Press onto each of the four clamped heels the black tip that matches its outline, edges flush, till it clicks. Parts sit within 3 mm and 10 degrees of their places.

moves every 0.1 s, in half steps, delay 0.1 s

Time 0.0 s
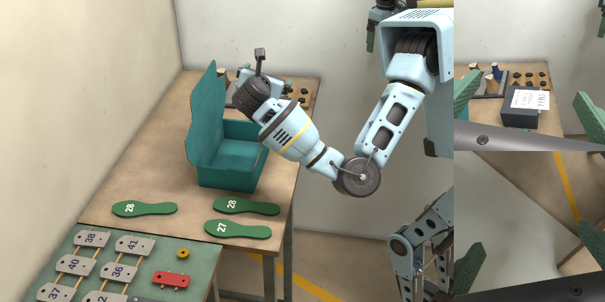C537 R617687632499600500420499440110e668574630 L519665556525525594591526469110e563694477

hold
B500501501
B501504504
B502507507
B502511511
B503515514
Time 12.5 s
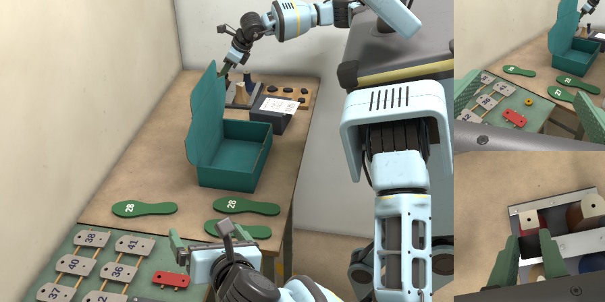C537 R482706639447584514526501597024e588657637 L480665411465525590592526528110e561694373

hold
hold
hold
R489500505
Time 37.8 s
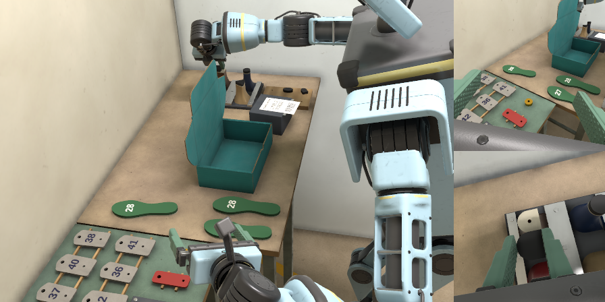C537 R478707656515583554597500474030e546659611 L480665411465525590592526528110e561694373

hold
R505502513
R509502527
R510504535
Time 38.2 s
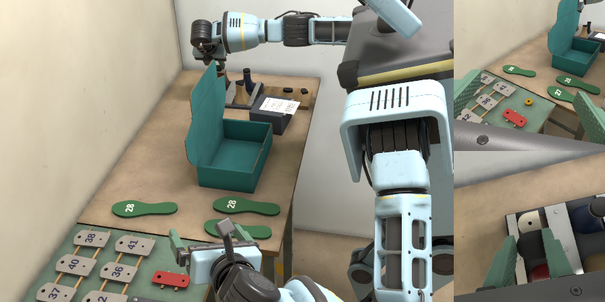C537 R479707658515583554597500474030e546659611 L480665411465525590592526528110e561694373

R510506535500498500500
R507508525
R504506515
R501506506
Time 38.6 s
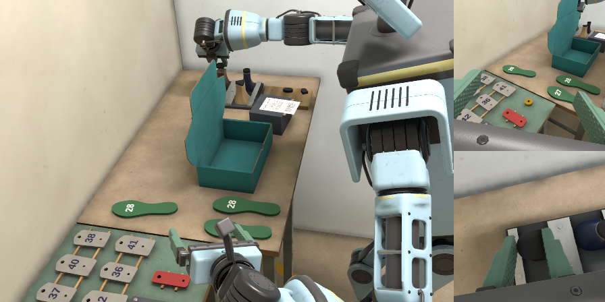C537 R481709665514583554597500475030e547658612 L480665411465525590592526528110e561694373

R500506502
R500510500
R500514500
R500520500
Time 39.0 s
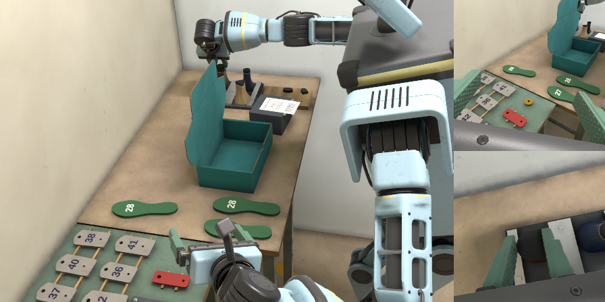C537 R481710665514583554597500475030e546659612 L480665411465525590592526528110e561694373

R500528500
R500534500
R500540500
R502540500
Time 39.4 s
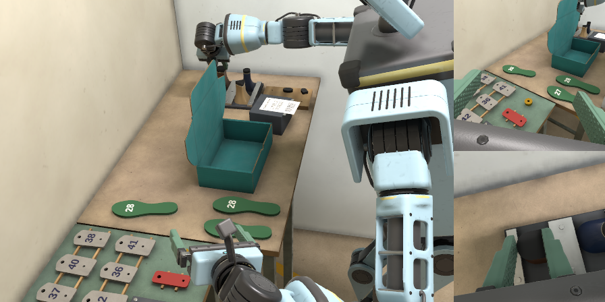C537 R481712665514582555597501475030e545660610 L480665410465525591592526528110e561694373

R500532500
R500520500
R500508500
R500502500
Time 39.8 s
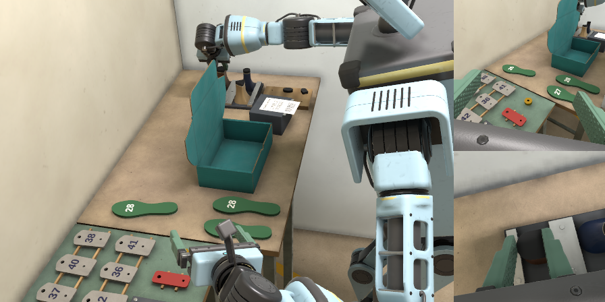C537 R481712665514582556597501474030e546660610 L480665410465525590592526528110e561694373

R500498500
R500496500
hold
hold
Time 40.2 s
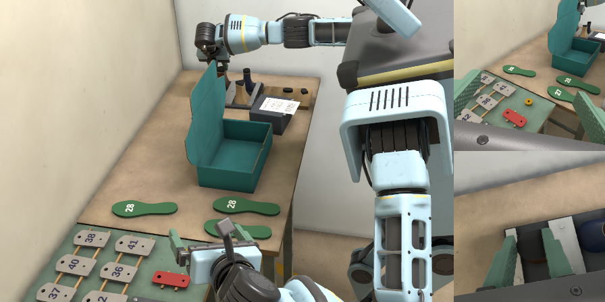C537 R481712665514583554597500475030e546660611 L480665411465525590592526528110e561694373

hold
R500496500500500500516
hold
hold
hold
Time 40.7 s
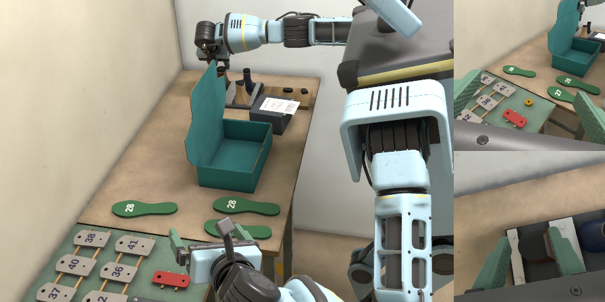C537 R481711665514583554597500475046e546659611 L480665411465525590592527528110e561694373

R500500500
R500486500
R500470500500498500528
R506458499500490500500
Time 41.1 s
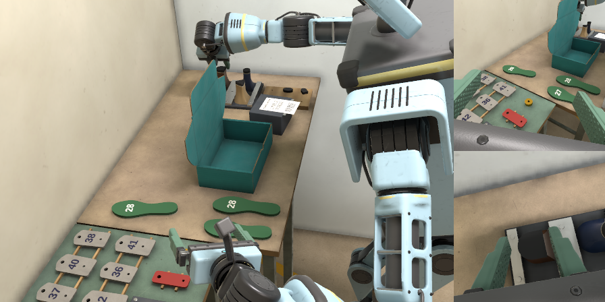C537 R481710665514583554597500475046e546659611 L480665411465525590592526528110e561694373

R515450496500480500540
R531448493500476500540
R544448489498476500530
R558450486498476500521
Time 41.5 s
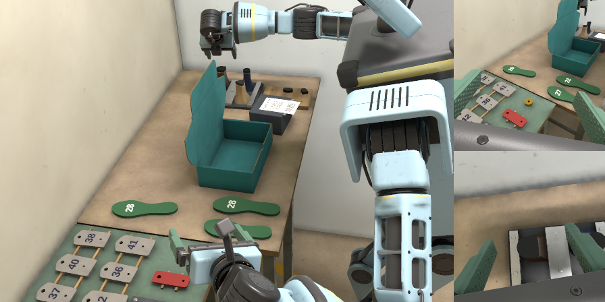C537 R484700664507583556599500487089e557657622 L480665411465525590592526528110e561694373

R570450482498476500500
R583452479498478500500
R587456478500480500500
R585464477500484498500
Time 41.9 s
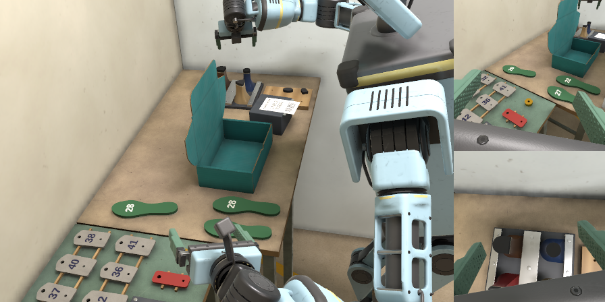C537 R499688660496583556600501505110e578654634 L480665411465525590592526528110e561694373

R575470480498486498500
R558478484498490498500
R542486489498494500500
R525492493498496500500
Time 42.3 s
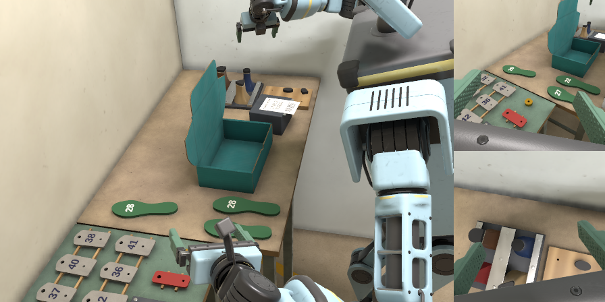C537 R517681656490583556599500517110e598650640 L480665411465525590592526528110e561694373

R510496497
hold
hold
hold
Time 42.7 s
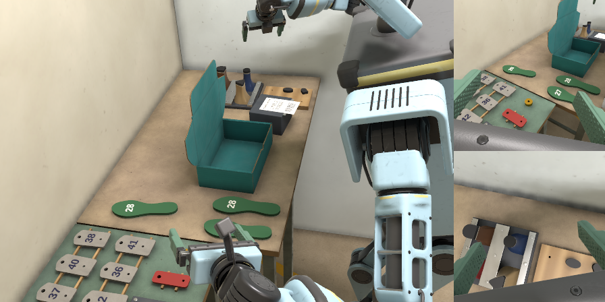C537 R519680655490583555598500518110e599649640 L480665411465525590592526528110e561694373

hold
hold
hold
hold
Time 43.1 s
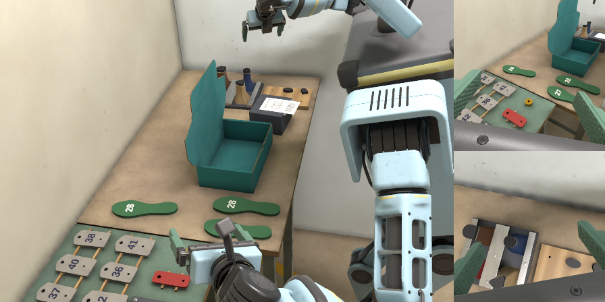C537 R519680655490583555598500518110e599649640 L480665411465525590592526528110e561694373

hold
hold
hold
hold
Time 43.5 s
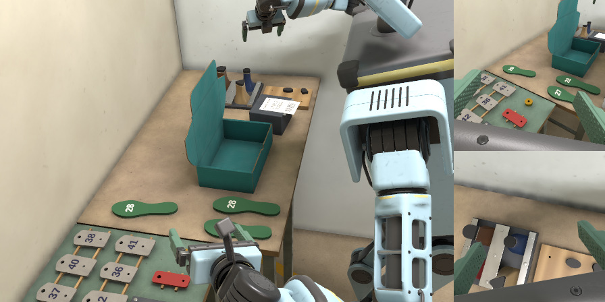C537 R519680655490583555598500518110e599649640 L480665411465525590592526528110e561694373

done
